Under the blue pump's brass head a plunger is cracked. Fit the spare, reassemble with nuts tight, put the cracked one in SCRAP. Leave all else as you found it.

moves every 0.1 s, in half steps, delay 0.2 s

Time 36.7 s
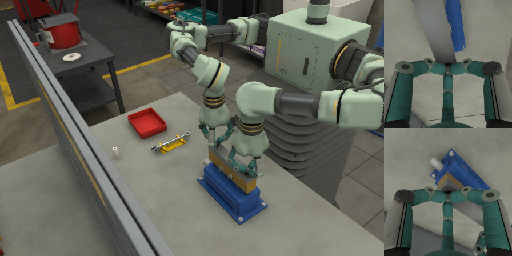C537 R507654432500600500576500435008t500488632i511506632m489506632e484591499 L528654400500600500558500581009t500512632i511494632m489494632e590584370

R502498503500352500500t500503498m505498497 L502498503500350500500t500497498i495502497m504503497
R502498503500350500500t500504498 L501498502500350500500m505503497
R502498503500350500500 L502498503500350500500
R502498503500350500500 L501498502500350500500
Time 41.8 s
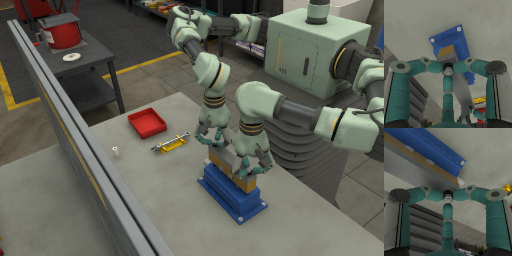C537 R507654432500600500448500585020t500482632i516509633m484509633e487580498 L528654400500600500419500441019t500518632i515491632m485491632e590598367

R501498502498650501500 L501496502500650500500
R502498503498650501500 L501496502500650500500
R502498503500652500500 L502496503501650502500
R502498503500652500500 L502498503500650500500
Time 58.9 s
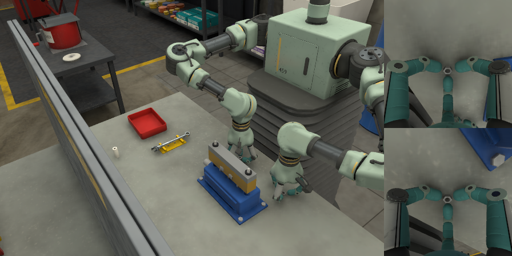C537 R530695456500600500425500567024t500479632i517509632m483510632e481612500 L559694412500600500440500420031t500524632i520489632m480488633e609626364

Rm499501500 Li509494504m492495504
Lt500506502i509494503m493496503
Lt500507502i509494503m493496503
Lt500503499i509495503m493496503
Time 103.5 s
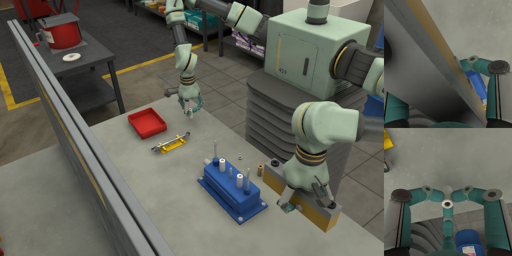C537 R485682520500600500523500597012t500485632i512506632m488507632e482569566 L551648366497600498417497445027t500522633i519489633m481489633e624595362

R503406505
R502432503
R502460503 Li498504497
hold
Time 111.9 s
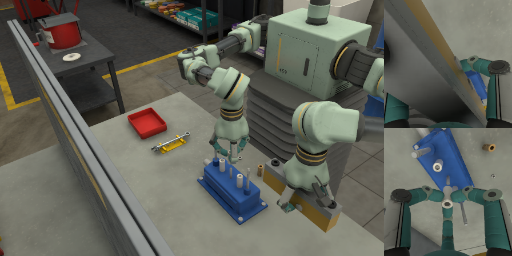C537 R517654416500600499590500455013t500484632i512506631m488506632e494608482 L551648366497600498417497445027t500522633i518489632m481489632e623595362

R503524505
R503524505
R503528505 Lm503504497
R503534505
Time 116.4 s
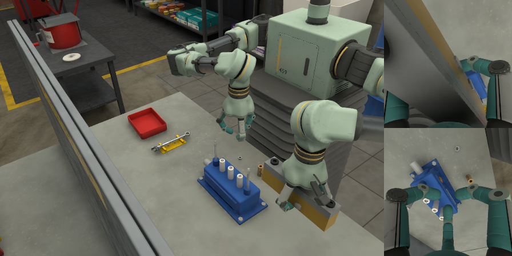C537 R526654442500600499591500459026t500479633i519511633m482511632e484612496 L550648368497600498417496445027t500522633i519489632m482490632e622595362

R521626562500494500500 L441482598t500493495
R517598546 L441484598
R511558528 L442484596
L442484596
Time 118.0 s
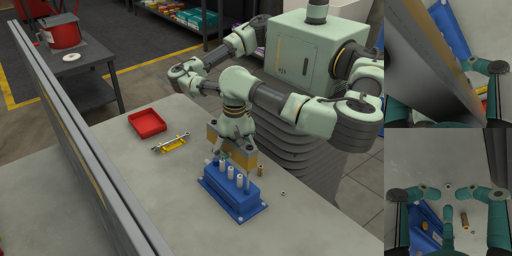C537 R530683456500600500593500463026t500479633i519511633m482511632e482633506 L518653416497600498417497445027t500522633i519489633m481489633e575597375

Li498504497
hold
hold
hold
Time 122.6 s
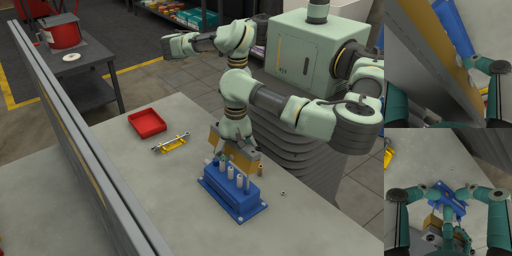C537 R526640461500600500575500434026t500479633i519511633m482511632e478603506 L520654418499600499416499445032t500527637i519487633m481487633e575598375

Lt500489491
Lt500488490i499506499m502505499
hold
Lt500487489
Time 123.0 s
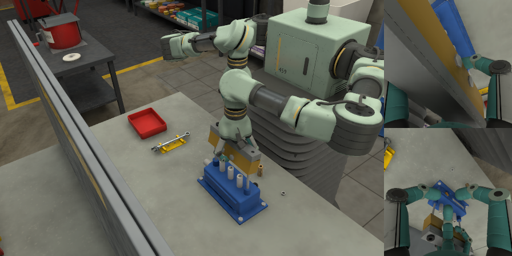C537 R526640461500600500575500434026t500479633i519511633m482511632e478603506 L520655418500600499416499445032t500527637i519487633m481487633e575598375

Lt500486488i499506499m501505499
Lm501506499
Lt500485487
Lt500484486i499507498
L496480500497500506500t500484485
L496482500t500483484m501506498
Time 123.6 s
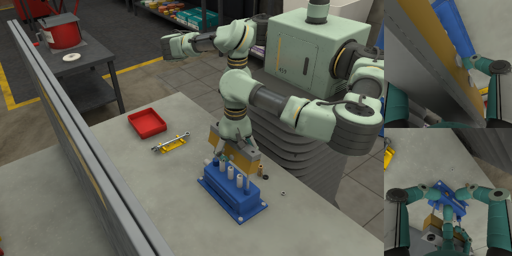C537 R526640461500600500575500434026t500479633i519511633m482511632e478603506 L520655418500600499417499445031t500526637i519488633m481488633e575598374

L496484500496500509500i499507498
L496484500496500509500t500483484m501507498
L497484502496500509500t500483484
L497484502495500507500t500483484i499508499
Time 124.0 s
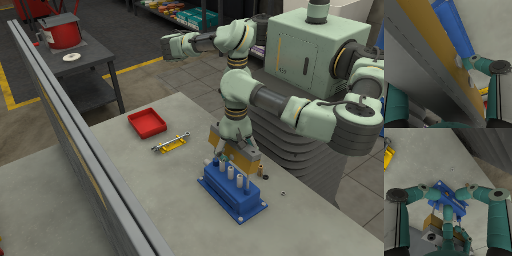C537 R526640461500600500575500434026t500479633i519511633m482511632e478603506 L520655418498600498417498445030t500525635i518488632m482488633e575598374

L497484502495502507500t500482484
L497484502495502507500t500482484
L497484502495502507500t500482484
L497484502495500507500t500482483m500507499
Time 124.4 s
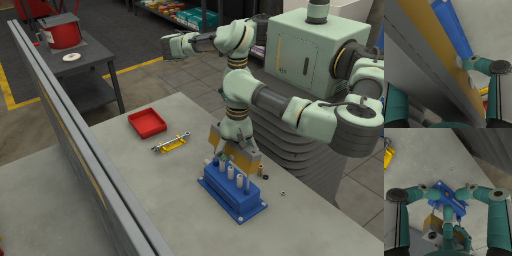C537 R526640461500600500575500434026t500479633i519511633m482511632e478603506 L520656417495600497417494445029t500524634i518489633m482488632e576599374

L497484502i500508498
Lm500508499
hold
Lt500482484
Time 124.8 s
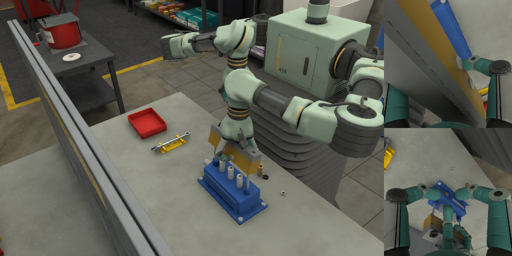C537 R526640461500600500575500434026t500479633i519511633m482511632e478603506 L520656417493600495417491445028t500523634i518489633m482488632e576599374

Li500508498
hold
hold
Lt500482484
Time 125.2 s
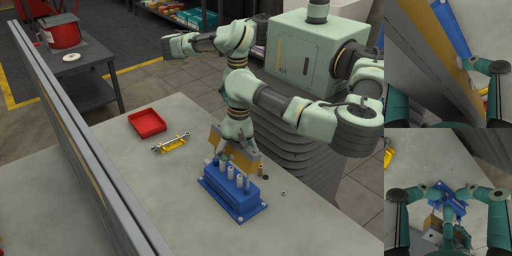C537 R526640461500600500575500434026t500479633i519511633m482511632e478603506 L520656417493600495417491445028t500523633i518489632m481489633e576599374

Li500508499
Lt500482484
Lt500482484
hold
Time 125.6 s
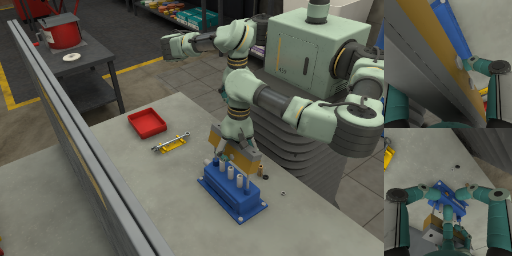C537 R526640461500600500575500434026t500479633i519511633m482511632e478603506 L520656417493600495417491445027t500522633i518489632m481489633e576599374

Li500508498
hold
L496482500499500503500
L496482500502500499500t500484485
L496482500504500495500
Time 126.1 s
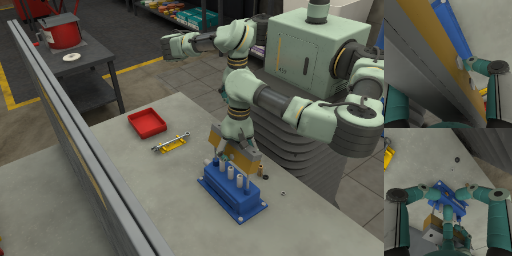C537 R526640461500600500575500434026t500479633i519511633m482511632e478603506 L520656417493600495417491445026t500521633i519490632m481490633e576599374

L496482500506500494500
L494482501506500494500i500507499
L494482501505500493500t500485486
L494482501505500493500i500506499m501505498
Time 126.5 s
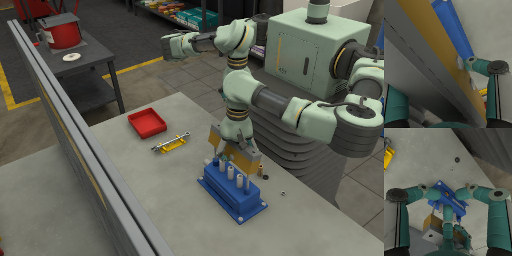C537 R526640461500600500575500434026t500479633i519511633m482511632e478603506 L520656418496600497417495445026t500520633i519490632m481490633e576599374

L496480500505502493500
L496480500505502493500
L495480499505500493500
L495480499506500494500t500486487i500505499
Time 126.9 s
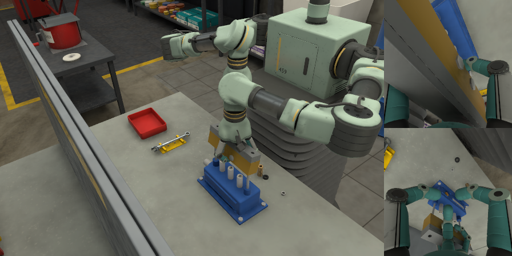C537 R526640461500600500575500434026t500479633i519511633m482511632e478603506 L520656418502600501417502445025t500520633i519490633m481490632e575599375

L495480499506500494500m501504499
hold
hold
Li500504499
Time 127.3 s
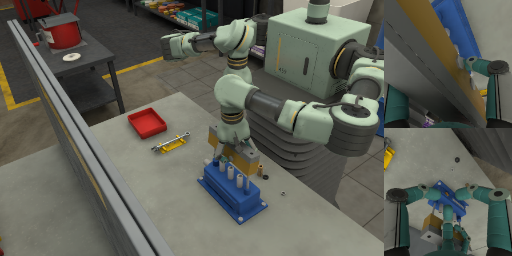C537 R526640461500600500575500434026t500479633i519511633m482511632e478603506 L520656418507600504417508445026t500520633i519490633m481490632e574599375

Lt500487488m501504499
hold
Lm501503499
hold
L496484500i500504499
L496486500t500488488
L496490500
L496492500
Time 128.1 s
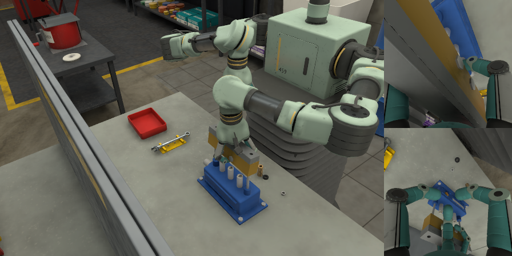C537 R526640461500600500575500434026t500479633i519511633m482511632e478603506 L520656418508600505417509445026t500521633i519490632m482490633e574599375

L496492500t500488489i500503499m500503499
L496494500
L496494500496500505500i500503500
L496496500495500507500t500489490
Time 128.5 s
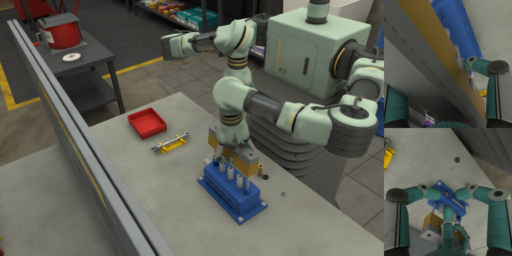C537 R526640461500600500575500434026t500479633i519511633m482511632e478603506 L520657418508600505417509445026t500520633i519490632m482490632e573600375

L496496500493500511500t500490490m500503500
L498496501492500514500m500503500
L498494501492500514500t500492492
L499494503492502514500i499503499
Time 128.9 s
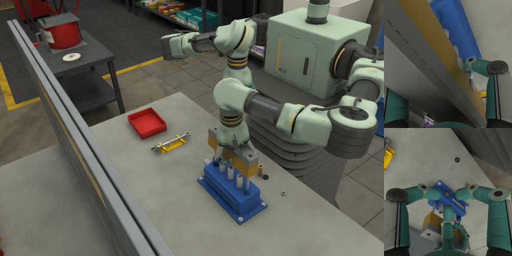C537 R526640461500600500575500434026t500479633i519511633m482511632e478603506 L520659418506600504417507445025t500519632i519489633m481489632e574601375

L499492503493500511500t500494494
L499492503493500508500t500495495i498502499m501502499
L499494503495500507500t500496496
L499494503495500507500t500497497
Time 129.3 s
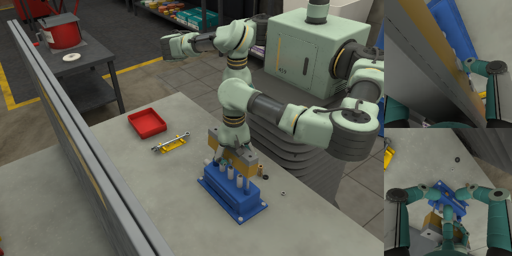C537 R526640461500600500575500434026t500479633i519511633m482511632e478603506 L519660417500600500416500445024t500517630i519490633m481490633e575602374

L499496503495500507500t500498497i499501499m501501499
L501496502t500499498i499500499m501500499
L501496502496500505500t500500499
Lt500501499i500499499
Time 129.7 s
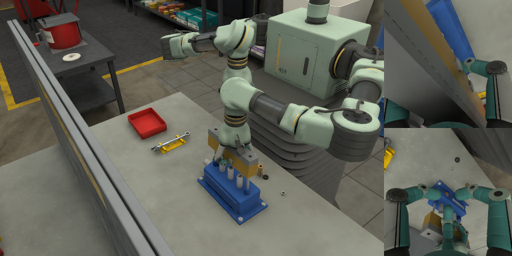C537 R526640461500600500575500434026t500479633i519511633m482511632e478603506 L519660417496600498417496445022t500516629i518491633m481491633e575602374

Lt500502500
Lt500502500i501499500m500499500
L501494502t500502501i501499501
Lt500502501i501499501
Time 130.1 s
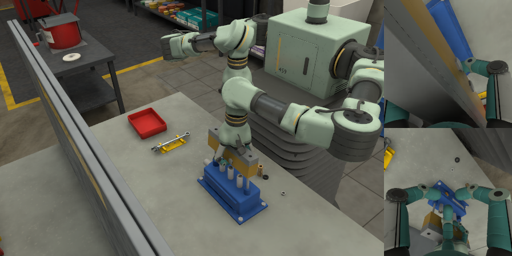C537 R526640461500600500575500434026t500479633i519511633m482511632e478603506 L519660417495600496417493445023t500518630i518491632m482491632e575602374

Lm499499501
L499490503502500499500t500501499
L500490504502500496500t500500499
L500490504504500495500
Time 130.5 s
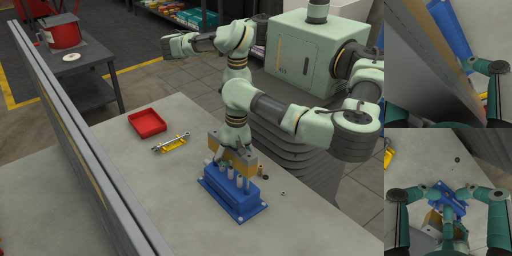C537 R526640461500600500575500434026t500479633i519511633m482511632e478603506 L519661417495600496417494445027t500522633i519490633m481488633e575602374

L499492503503500494500m500502499
L499492503503500494500t500498499i499500500
L499492503503500494500m501503498
Lt500498499
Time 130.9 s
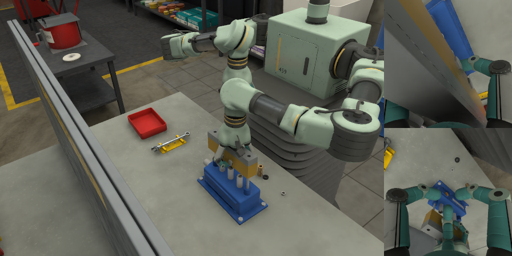C537 R526640461500600500575500434026t500479633i519511633m482511632e478603506 L519661417497600498417497445029t500523633i519489633m481487634e575602374

Lm501503497
L499490503i499501499m501504497
hold
Lm501505497
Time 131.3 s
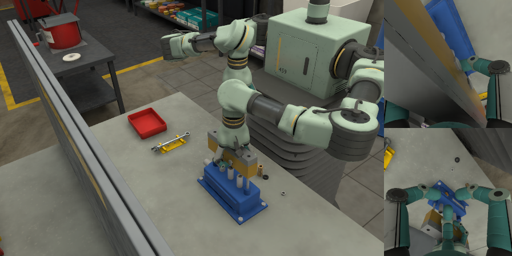C537 R526640461500600500575500434026t500479633i519511633m482511632e478603506 L519661417500600500417500445029t500522633i519489633m481487634e574602375

Lt500498498
Li499501498m502505496
Lm502506496
hold
Lm502506496
Lt500498499i499502499
L499488503m502507496
L499486503
L499484503m502507495
Li498501499
L498482501
L498480501t500497498m503507495
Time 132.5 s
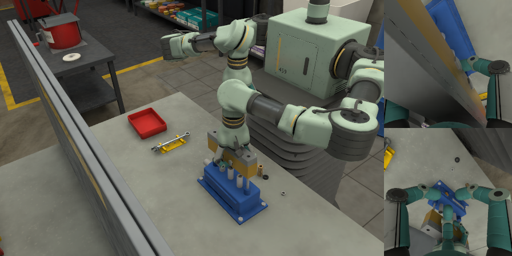C537 R526640461500600500575500434026t500479633i519511633m482511632e478603506 L519661417501600500416500445028t500522633i519489632m481488633e574602375

L498478501501500502500m503508495
Lt500496497i499502499
L498478504
Lt500496496m504508494
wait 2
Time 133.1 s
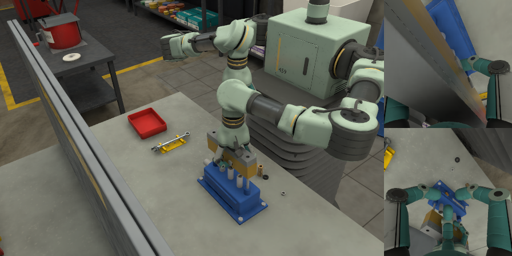C537 R526640461500600500575500434026t500479633i519511633m482511632e478603506 L519660417501600500416501445028t500523634i519489633m480488633e574602375

L499480503t500495496m504508494
L499482503t500495496
L499484503t500495495m504509493
L500486504t500494495
Lm505508493
L501486502t500494495
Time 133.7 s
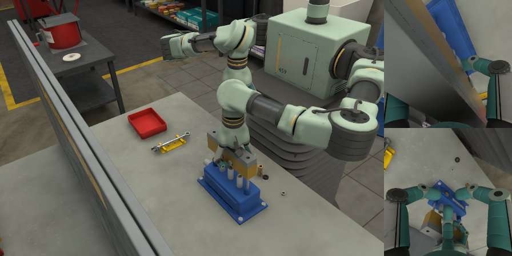C537 R526640461500600500575500434026t500479633i519511633m482511632e478603506 L519661417501600500416501445028t500523634i519489633m480489633e574602375

L501486502
L501488502t500493494
L501488502i498502497m505507495
L501490502
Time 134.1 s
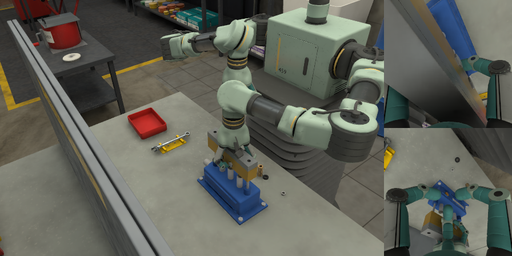C537 R526640461500600500575500434026t500479633i519511633m482511632e478603506 L519661417501600500416501445028t500523634i519489633m481490632e574602374

hold
Lt500493494
Lm505507496
hold
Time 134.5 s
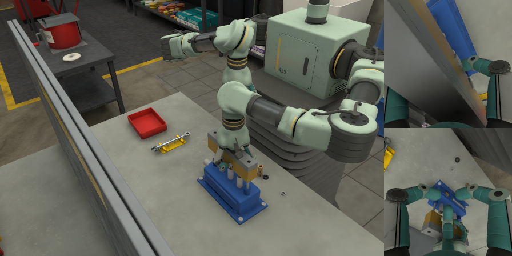C537 R526640461500600500575500434026t500479633i519511633m482511632e478603506 L519662417501600500416501445028t500522633i519489633m481490632e574603374

Lm505506496
Lt500493494i498503497
Lm505506496
L501482502
L498482501t500492494
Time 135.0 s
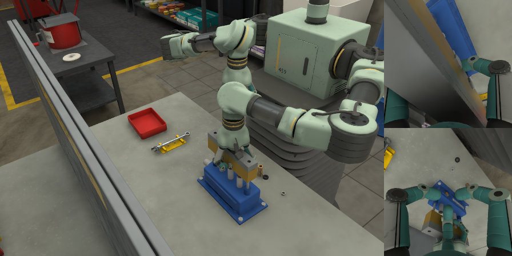C537 R526640461500600500575500434026t500479633i519511633m482511632e478603506 L519662417501600500416501445027t500522633i519489633m481490632e574603374

hold
Lm505506496
L497482499
hold
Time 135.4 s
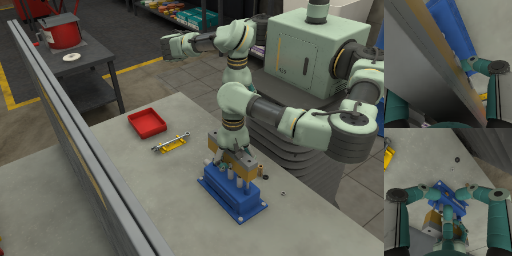C537 R526640461500600500575500434026t500479633i519511633m482511632e478603506 L519662417501600501416501445027t500522633i519488633m482489633e574603374

Li497505496
hold
Lm504507495
hold
Lt500494494i497506496
hold
Lt500496494i499505496m502506495
Lt500496495
Lt500497495
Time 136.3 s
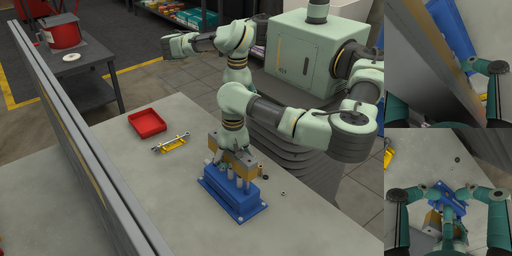C537 R526640461500600500575500434026t500479633i519511633m482511632e478603506 L519662417501600501416501445027t500521632i519488633m482489633e574603374

Lt500497496m501506496
Li500506496
L497484502
Lt500497497i500505497
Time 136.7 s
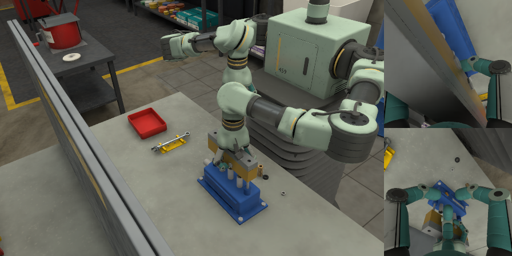C537 R526640461500600500575500434026t500479633i519511633m482511632e478603506 L519662417501600501416501445028t500522632i519488632m481489632e574603374

L497486502i500505497m501505497
L498488501m500505497
L498490501t500497497
L498492501
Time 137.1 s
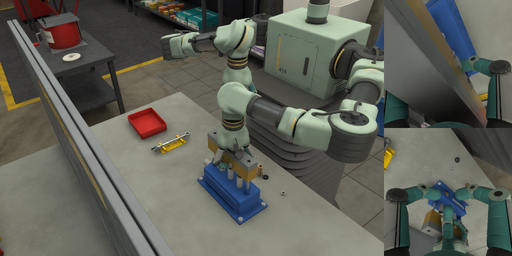C537 R526640461500600500575500434026t500479633i519511633m482511632e478603506 L519663417501600501416501445028t500522632i520489632m481489632e574603374

L498492501t500498498i500505498m500504498
L498492501
Lm499504498
hold
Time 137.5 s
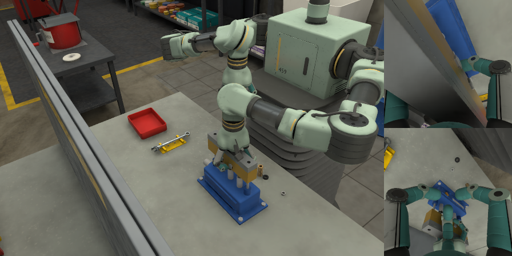C537 R526640461500600500575500434026t500479633i519511633m482511632e478603506 L519664417500600501416501445029t500523633i520489632m481489632e574604374

Lm499504498
Li501505498
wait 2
L498488501t500498497
L498490501m499504498
L498492501i501504498
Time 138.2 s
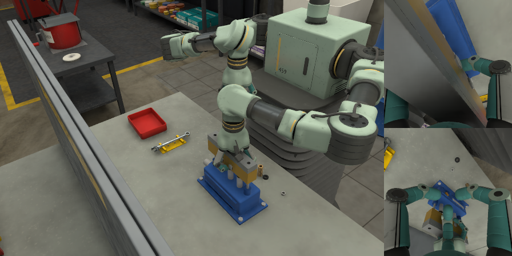C537 R526640461500600500575500434026t500479633i519511633m482511632e478603506 L519664417501600500417501445030t500523633i520489632m480489632e574604374

L497492502
L497492502m499503498
L497492502m500503498
L498492501m500503499
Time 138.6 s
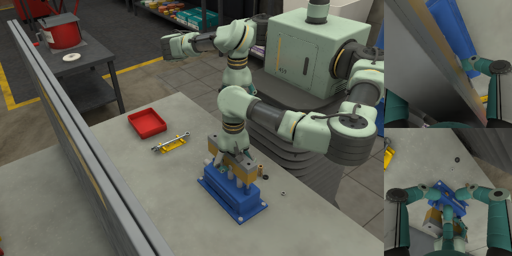C537 R526640461500600500575500434026t500479633i519511633m482511632e478603506 L519665417501600500417501445030t500524633i520489633m480489632e574605374

L498492501m500503499
L498492501
L498492501
hold
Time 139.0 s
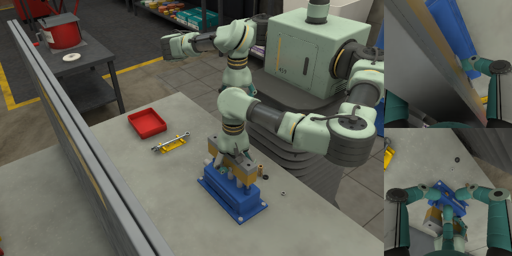C537 R526640461500600500575500434026t500479633i519511633m482511632e478603506 L519667417501600501417501445031t500524633i520489633m479489633e574606374

hold
hold
hold
L498488501t500497498m501503498
L499490503
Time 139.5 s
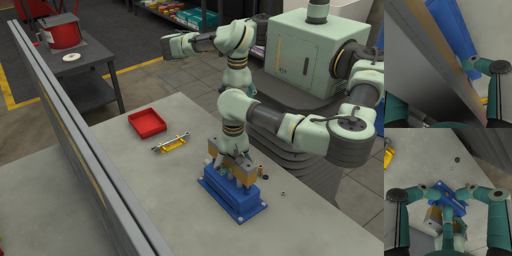C537 R526640461500600500575500434026t500479633i519511633m482511632e478603506 L519667417501600500417501445031t500524633i520489633m479489633e574606374

L499492503i500503498
L499492503m501503497
L499492503
L499492503t500498496
L499494503
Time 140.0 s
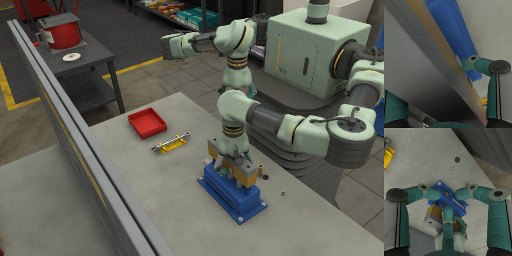C537 R526640461500600500575500434026t500479633i519511633m482511632e478603506 L519668417501600500417501445031t500523634i520488633m480488633e574607374

L499496503
L499498503
L499496503
L499494503
